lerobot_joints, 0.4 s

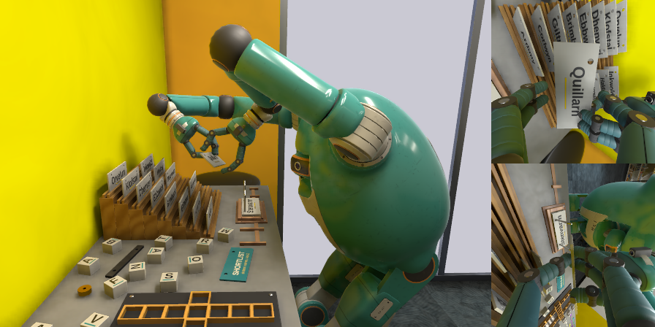R joints 107 59 -67 85 143 -107 -111, 412 -120 182, -72 29 -63, -66 2 75, 0, tips 0 -9 144, 12 7 146, -12 7 146. L joints 150 29 -91 126 -106 87 113, 400 -72 177, 70 -5 -71, 67 -30 68, 75, tips 0 47 146, 12 -46 147, -12 -46 147. Torso joints 385. Base. Camera 367 946 414, -5 -97 -24, -100 6 -1
{"right_j1.pos": 106.9, "right_j2.pos": 59.0, "right_j3.pos": -66.9, "right_j4.pos": 84.6, "right_j5.pos": 142.7, "right_j6.pos": -107.2, "right_j7.pos": -111.0, "right_grip.pos": 0, "right_thumb_x.pos": 0.0, "right_thumb_y.pos": -9.0, "right_thumb_z.pos": 144.3, "right_index_x.pos": 11.5, "right_index_y.pos": 6.7, "right_index_z.pos": 146.3, "right_middle_x.pos": -11.5, "right_middle_y.pos": 7.2, "right_middle_z.pos": 145.9, "left_j1.pos": 149.5, "left_j2.pos": 28.5, "left_j3.pos": -90.9, "left_j4.pos": 126.4, "left_j5.pos": -105.6, "left_j6.pos": 87.3, "left_j7.pos": 113.5, "left_grip.pos": 60, "left_thumb_x.pos": 0.0, "left_thumb_y.pos": 46.8, "left_thumb_z.pos": 145.9, "left_index_x.pos": 11.5, "left_index_y.pos": -45.6, "left_index_z.pos": 147.0, "left_middle_x.pos": -11.5, "left_middle_y.pos": -45.7, "left_middle_z.pos": 146.8, "t1.pos": 385.1, "forward.pos": 0.0, "left.pos": 0.0, "turn_left.pos": 0.0}

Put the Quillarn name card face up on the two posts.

{"right_j1.pos": 106.9, "right_j2.pos": 59.0, "right_j3.pos": -66.9, "right_j4.pos": 84.6, "right_j5.pos": 142.7, "right_j6.pos": -107.2, "right_j7.pos": -111.1, "right_grip.pos": 0, "right_thumb_x.pos": 0.0, "right_thumb_y.pos": -0.5, "right_thumb_z.pos": 140.9, "right_index_x.pos": 11.5, "right_index_y.pos": -3.9, "right_index_z.pos": 141.3, "right_middle_x.pos": -11.5, "right_middle_y.pos": -1.8, "right_middle_z.pos": 141.7, "left_j1.pos": 149.5, "left_j2.pos": 29.3, "left_j3.pos": -90.2, "left_j4.pos": 125.7, "left_j5.pos": -103.8, "left_j6.pos": 87.1, "left_j7.pos": 112.2, "left_grip.pos": 47, "left_thumb_x.pos": 0.0, "left_thumb_y.pos": 39.5, "left_thumb_z.pos": 145.9, "left_index_x.pos": 11.5, "left_index_y.pos": -37.3, "left_index_z.pos": 147.1, "left_middle_x.pos": -11.5, "left_middle_y.pos": -37.3, "left_middle_z.pos": 146.8, "t1.pos": 385.0, "forward.pos": -0.2, "left.pos": -0.2, "turn_left.pos": 0.0}
